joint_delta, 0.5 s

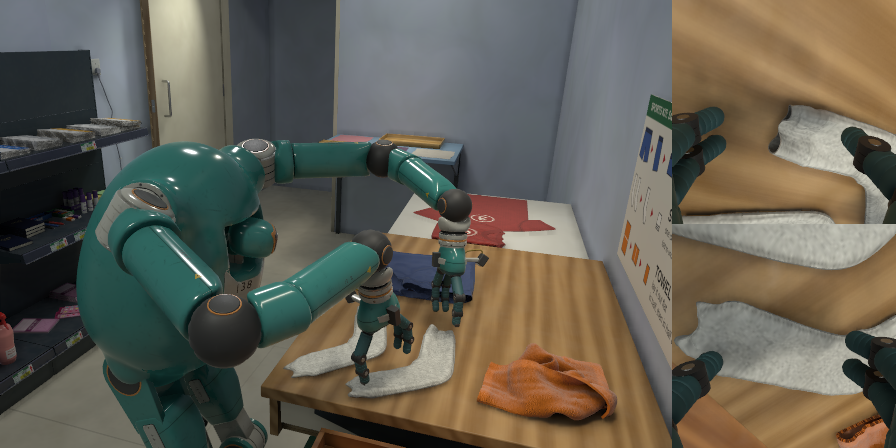R joints 78 55 -57 111 79 -84 8, 466 -110 908, 11 17 -98, 46 86 21, 90, tips 0 -55 145, 12 53 146, -12 53 147. L joints 97 52 -80 84 -81 71 -16, 560 119 909, 5 -20 -98, 40 -89 20, 87, tips 0 52 146, 12 -52 147, -12 -52 146. Torso joints 457. Base. Camera 623 -974 1476, -27 91 -33, 96 29 3

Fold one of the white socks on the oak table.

R530478485455531475291499t500501500i500500500m500501500 L524482481499484516735499t500500500i500500500m500500500 B500500500
